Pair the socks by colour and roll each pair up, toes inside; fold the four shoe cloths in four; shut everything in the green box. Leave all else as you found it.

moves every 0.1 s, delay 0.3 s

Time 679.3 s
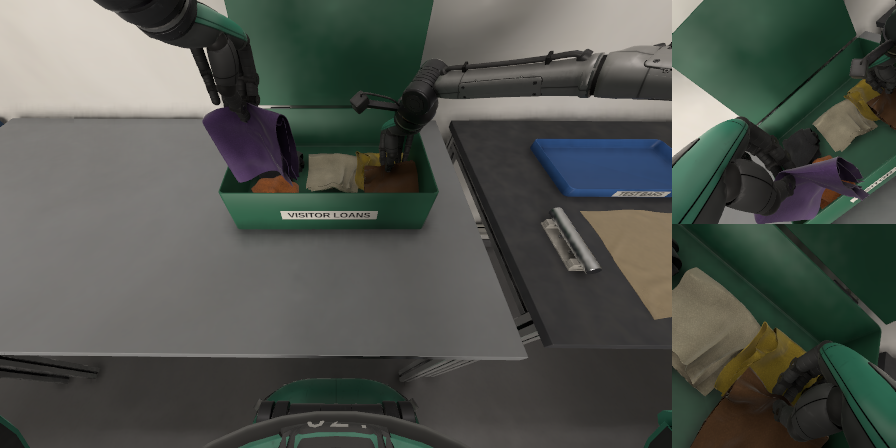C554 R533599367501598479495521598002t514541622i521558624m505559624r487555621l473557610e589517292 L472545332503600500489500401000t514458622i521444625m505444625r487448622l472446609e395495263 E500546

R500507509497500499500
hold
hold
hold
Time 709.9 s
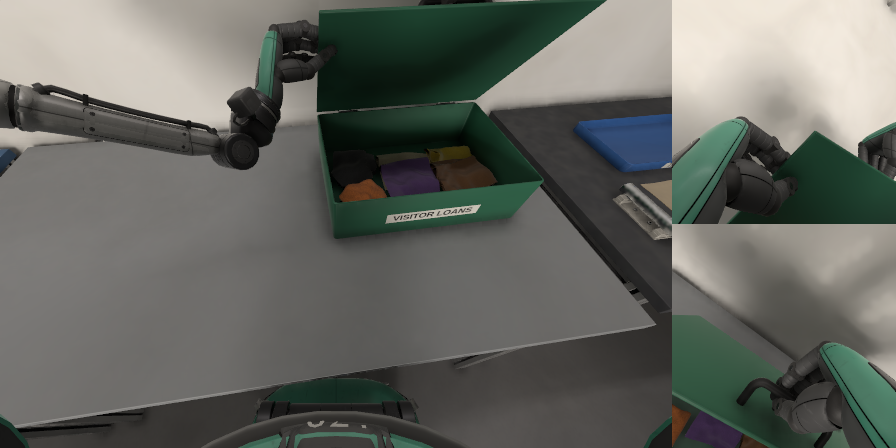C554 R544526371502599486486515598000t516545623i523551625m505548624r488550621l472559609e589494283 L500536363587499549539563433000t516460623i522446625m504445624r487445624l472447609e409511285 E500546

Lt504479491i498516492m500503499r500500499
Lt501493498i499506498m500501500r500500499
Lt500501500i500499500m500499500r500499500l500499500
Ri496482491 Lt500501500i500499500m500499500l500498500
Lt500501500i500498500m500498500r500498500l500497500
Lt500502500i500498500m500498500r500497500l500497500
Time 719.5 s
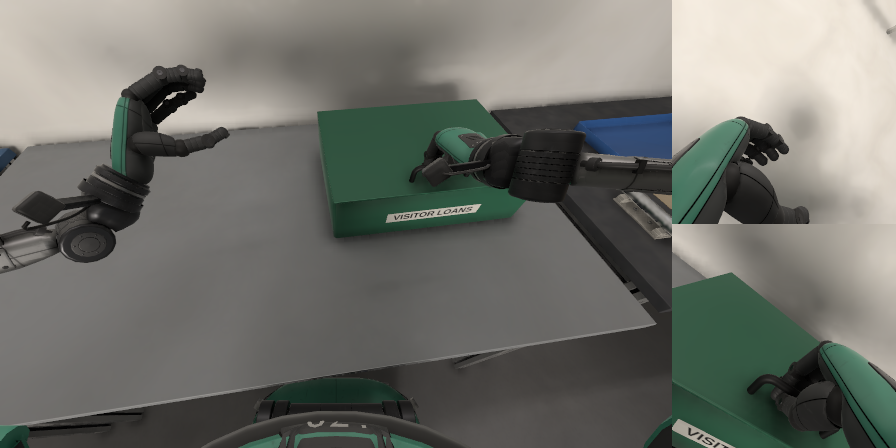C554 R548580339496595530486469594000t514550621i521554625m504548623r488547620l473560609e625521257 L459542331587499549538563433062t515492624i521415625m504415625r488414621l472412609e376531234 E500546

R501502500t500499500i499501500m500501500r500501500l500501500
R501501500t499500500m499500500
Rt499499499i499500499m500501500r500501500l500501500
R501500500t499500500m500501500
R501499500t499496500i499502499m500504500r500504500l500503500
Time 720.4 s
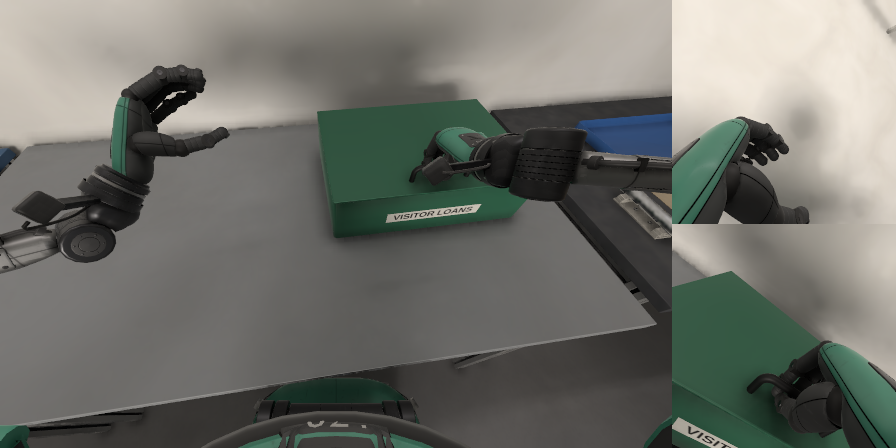C554 R548579338496595530487470595000t515549620i521559625m504550623r488552620l473564609e625521257 L459542331587499549538563433062t515492624i521415625m504415625r488414621l472412609e376531234 E500546

R500498500t500490502i500502500m500506501r500505501l500502500
R500498500t501484502i500507500m500509501r500508500l500507500
R500497500t501488502i500502500m500503501r500502500l500502500
R500496499t501483501i500507500m500507500r500507500l500506500
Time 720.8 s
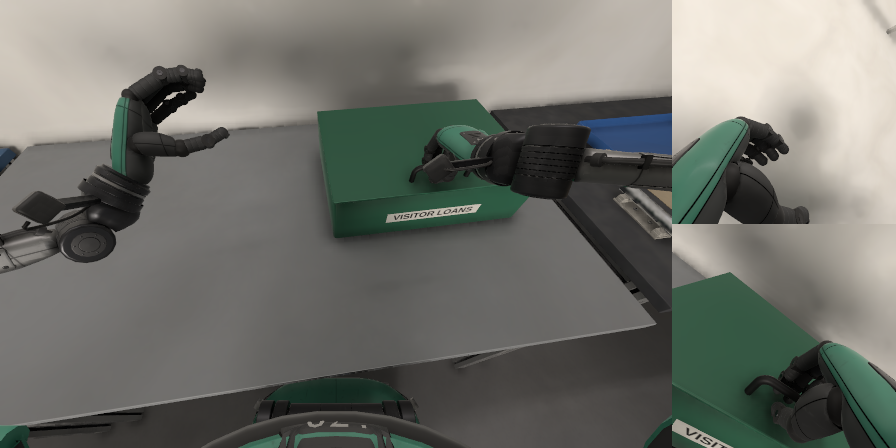C554 R548578338496595530487470594012t515536623i521564625m504561624r487563621l473571609e625521257 L459542331587499549538563433062t515492624i521415625m504415625r488414621l472412609e376531234 E500546

R500494498t500489501i500502500m500503500r500503500l500502500
R501491497t500486499i500507500m500508500r500508500l500507500
R501487496t500499500i500503500m500504500r500503500l500504500
R501483495t500498500i500508500m500508500r500508500l500506500
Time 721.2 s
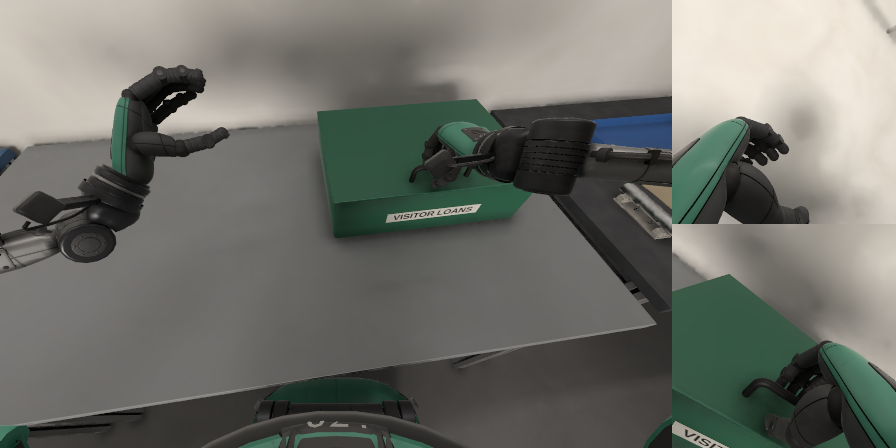C554 R548577338496595529487470595034t516520625i521570625m504568625r488569621l473576609e625520256 L459542331587499549538563433062t515492624i521415625m504415625r488414621l472412609e376531234 E500546

R501481494t500502500i500505500m500504500r500505500l500505500
R501479493t499496500i500509500m500509500r500509500l500509499
R502477494t499500500i500502500m500503500r500502500l500503500
R508480496502501500500t500494500i500506500m500507500r500506500l500503500
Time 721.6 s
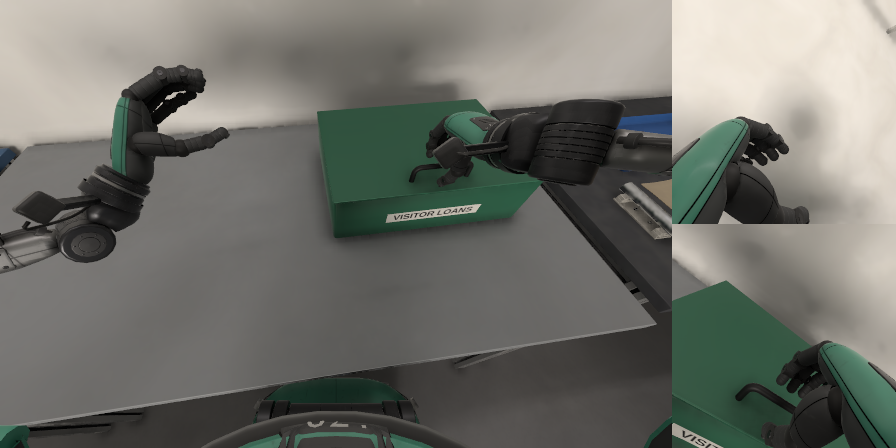C554 R549571336496595530487470594044t516516625i521576626m504575625r488575622l473582610e626520254 L459542331587499549538563433062t515492624i521415625m504415625r488414621l472412609e376531234 E500546

R514483499504502501500t500498500i500501500m500502500r500502500
R517485500505503501500t500493500i500507500m500507500r500508500l500504499
R518485500505502500500t500498500i500502500m500502500r500502500l500502499
R518486500505502500500t500493500i500506500m500507500r500507500l500506498
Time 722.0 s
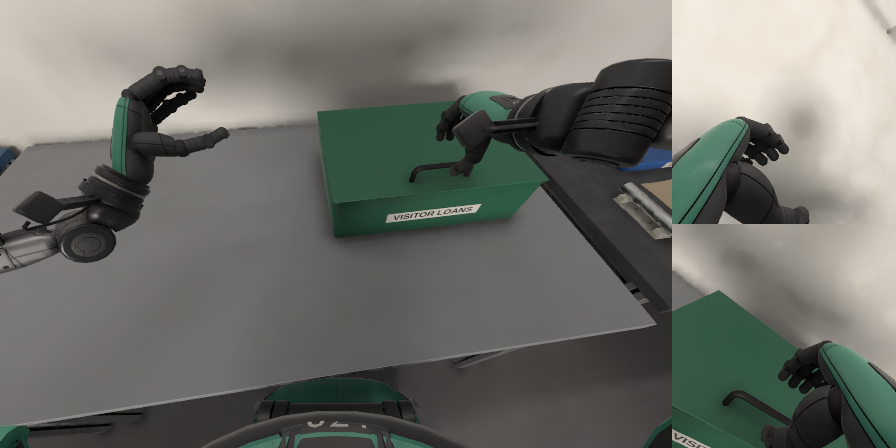C554 R551562334496595532488468594054t515513625i521582626m504582625r488581622l473589609e628520250 L459542331587499549538563433062t515492624i521415625m504415625r488414621l472412609e376531234 E500546

R518486500505503500500t500497500i500502500m500502500r500502500l500503499
R517486500505503500500t500492500i500507500m500507500r500507500l499506498
R517486500505502500500t500497500i500503500m500503500r500503500l500502499
R518486500505502500500t500492500i500507500m500508500r500508500l500505498
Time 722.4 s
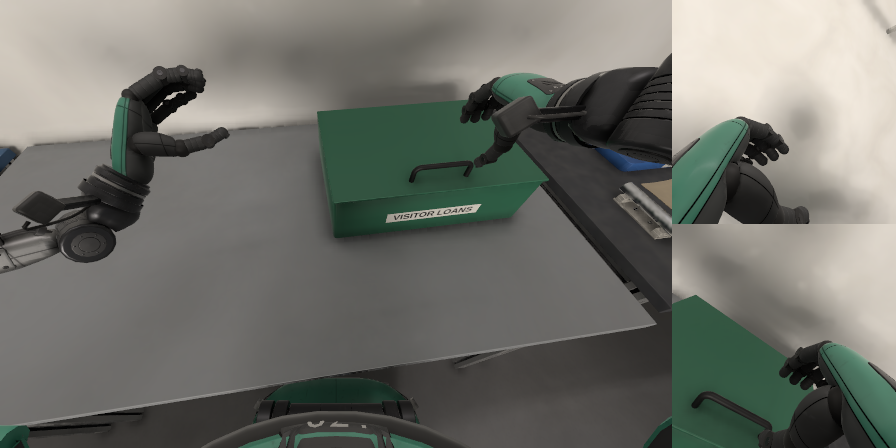C554 R559556335497592539491461592065t515507625i521587626m504587625r487587622l473593608e631523241 L459542331587499549538563433062t515492624i521415625m504415625r488414621l472412609e376531234 E500546

R518486500505503500500t500497500i500503500m500503500r500503500l500503499
R518485501505503501500t500492500i500508500m500508500r500508500l499507497
R518485501505502501500t500496500i500504500m500504500r500504500l499503498
R518486500505502500500t500492499i500507499m500508500r500508500l499505497
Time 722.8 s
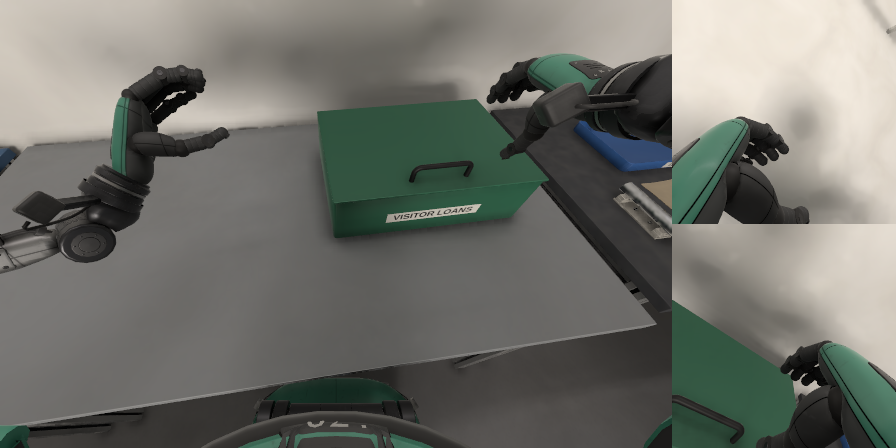C554 R567549335499589546495454588080t515499625i521594626m504595625r487595622l473597606e632528232 L459542331587499549538563433062t515492624i521415625m504415625r488414621l472412609e376531234 E500546

R518486500505503500500t500496500i499503500m500504500r500504500l500503498
R517486500505503500500t500494499i500506499m500507500r500507500l499505497
R516487501504503500500t500496499i500504499
R510492500
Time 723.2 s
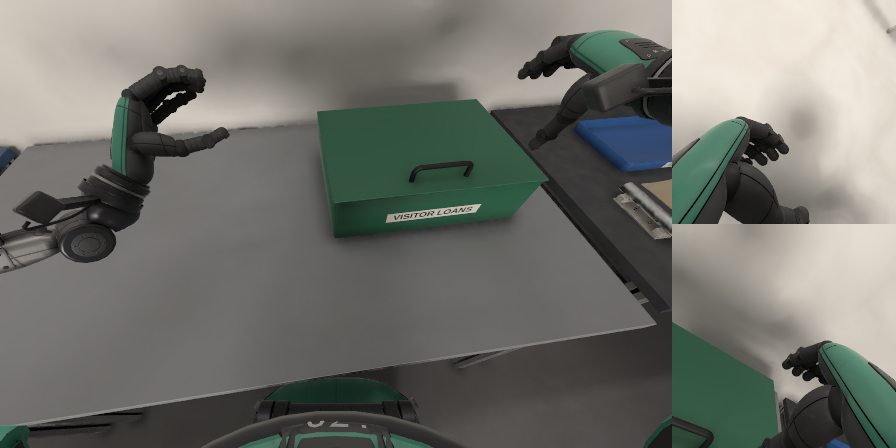C554 R574544335499585552498448585094t515492624i522601625m504601625r487602622l472600605e632530227 L459542331587499549538563433062t515492624i521415625m504415625r488414621l472412609e376531234 E500546

R504497500501500500500
hold
hold
hold
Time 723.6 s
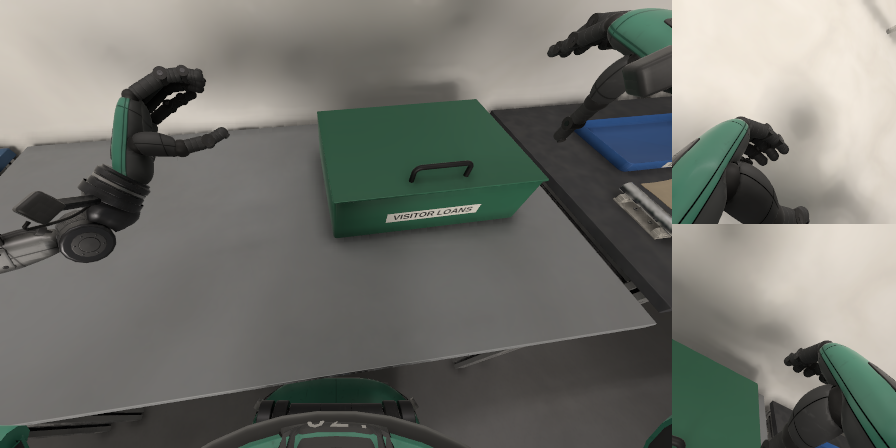C554 R580539336501583556501444583096t515488623i521606624m504606625r487607622l472601604e632532223 L459542331587499549538563433062t515492624i521415625m504415625r488414621l472412609e376531234 E500546

hold
R499501500
hold
hold
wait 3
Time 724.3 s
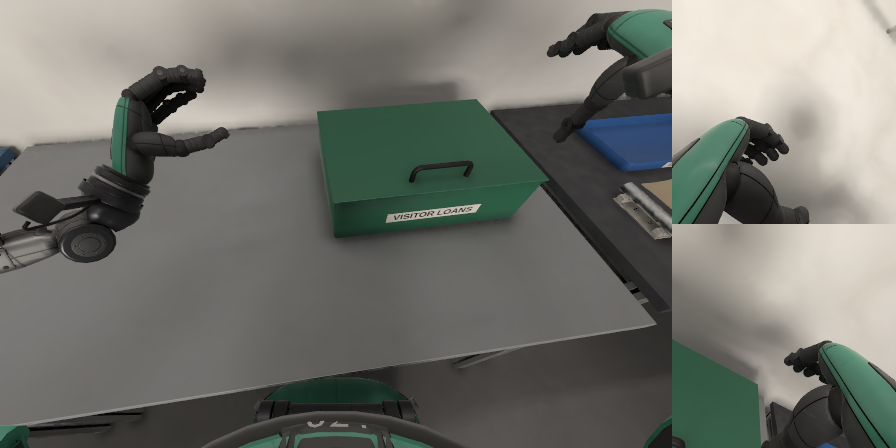C554 R580539336501583556501444583096t515488623i521606624m504606625r487607622l472601604e632532223 L459542331587499549538563433062t515492624i521415625m504415625r488414621l472412609e376531234 E500546

hold
hold
hold
hold
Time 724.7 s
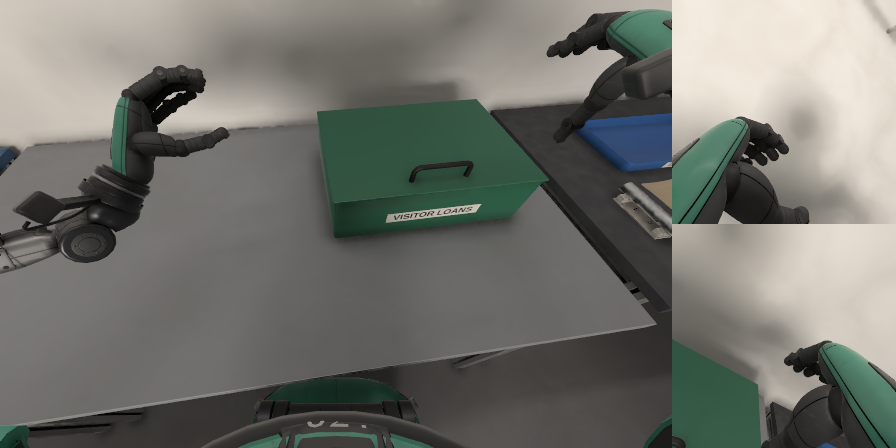C554 R580539336501583556501444583096t515488623i521606624m504606625r487607622l472601604e632532223 L459542331587499549538563433062t515492624i521415625m504415625r488414621l472412609e376531234 E500546

hold
hold
hold
hold
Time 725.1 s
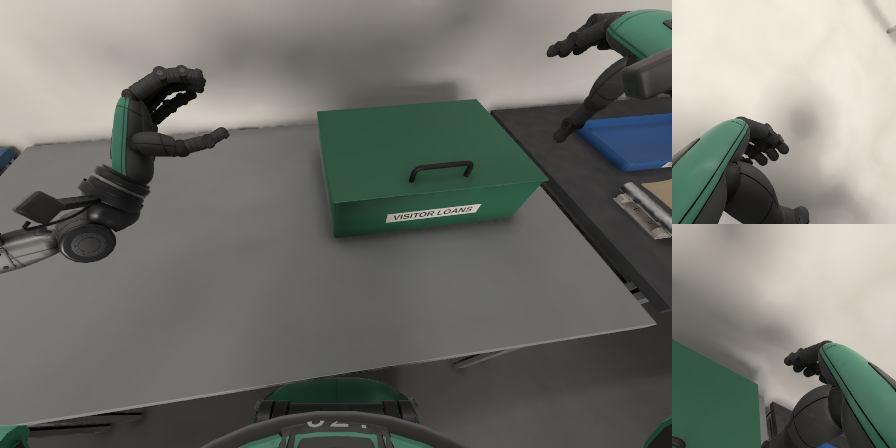C554 R580539336501583556501444583096t515488623i521606624m504606625r487607622l472601604e632532223 L459542331587499549538563433062t515492624i521415625m504415625r488414621l472412609e376531234 E500546

done
